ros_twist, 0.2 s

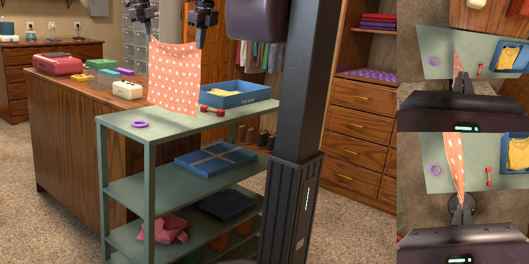R 297 52 1218, 17 -9 -98, 3 -100 9, 2. L 574 62 1217, -13 -19 -97, 3 -98 18, 2. Base. Camera -654 1027 1362, 65 -68 -33, -71 -70 5

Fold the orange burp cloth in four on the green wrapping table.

right_twist: {linear: {x: 0.000, y: 0.019, z: -0.002}, angular: {x: 0.01, y: -0.03, z: -0.10}}
right_gripper: {position: 0.000}
left_twist: {linear: {x: 0.004, y: -0.017, z: 0.001}, angular: {x: 0.03, y: 0.01, z: -0.13}}
left_gripper: {position: 0.000}
cmd_vel: {linear: {x: 0.000, y: 0.000}, angular: {z: 0.00}}
